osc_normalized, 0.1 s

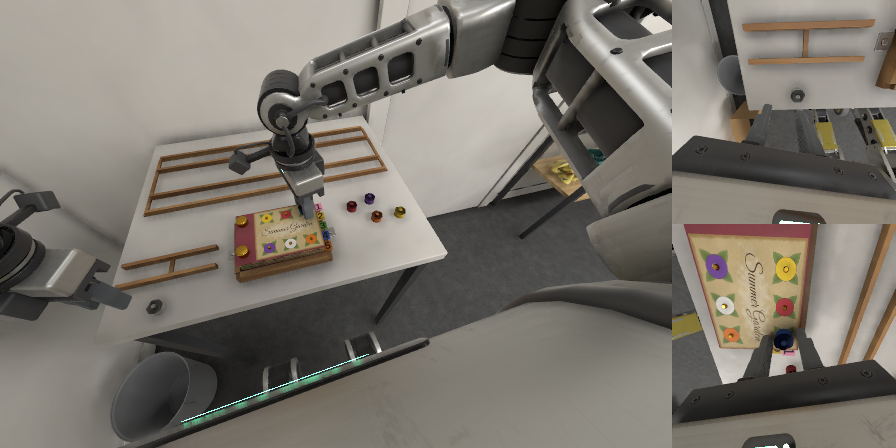R 411 -45 847, 0 -1 -100, 98 21 0, 34. L 304 280 864, 0 0 -100, -29 -96 0, 34. Base. Head -17 55. Camera 109 -21 1204, 55 -17 -82, -29 -96 0

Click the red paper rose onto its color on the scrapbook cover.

[0.007, -0.052, 0.042, 0.000, 0.000, 0.000, 0.38, 0.000, 0.000, 0.000, 0.000, 0.000, 0.000, 0.38, 0.000, 0.000, 0.000, 0.000, 0.000]
